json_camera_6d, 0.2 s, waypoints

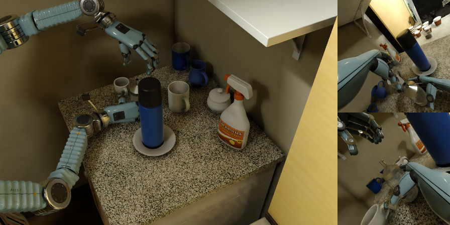R -117 -70 1344, 9 -57 82, 99 0 -11, 102, tips 17 29 126, 25 149 127, 7 148 128, -12 149 122, -27 151 107. L -107 -158 1215, 6 73 68, -87 -30 40, 81, tips 16 -41 127, 25 -138 127, 7 -138 128, -12 -138 123, -28 -141 107. Camera 956, -1 -71 -70
{"right": {"position": [-0.117, -0.070, 1.344], "rotation": [-0.066, -0.823, -0.563, 0.994, -0.002, -0.113], "gripper": 0.102, "thumb": [0.017, 0.029, 0.126], "index": [0.025, 0.149, 0.127], "middle": [0.007, 0.148, 0.128], "ring": [-0.012, 0.149, 0.122], "little": [-0.027, 0.151, 0.107]}, "left": {"position": [-0.107, -0.158, 1.215], "rotation": [-0.491, 0.619, -0.613, -0.869, -0.297, 0.396], "gripper": 0.081, "thumb": [0.016, -0.041, 0.127], "index": [0.025, -0.138, 0.127], "middle": [0.007, -0.138, 0.128], "ring": [-0.012, -0.138, 0.123], "little": [-0.028, -0.141, 0.107]}}

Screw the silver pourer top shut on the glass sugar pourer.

{"right": {"position": [-0.117, -0.090, 1.323], "rotation": [-0.067, -0.823, -0.564, 0.994, -0.002, -0.114], "gripper": 0.103, "thumb": [0.017, 0.030, 0.127], "index": [0.025, 0.149, 0.127], "middle": [0.006, 0.148, 0.128], "ring": [-0.012, 0.149, 0.122], "little": [-0.028, 0.153, 0.105]}, "left": {"position": [-0.099, -0.174, 1.182], "rotation": [-0.417, 0.643, -0.642, -0.903, -0.217, 0.370], "gripper": 0.081, "thumb": [0.016, -0.041, 0.127], "index": [0.025, -0.137, 0.127], "middle": [0.007, -0.138, 0.128], "ring": [-0.012, -0.138, 0.123], "little": [-0.028, -0.141, 0.107]}}
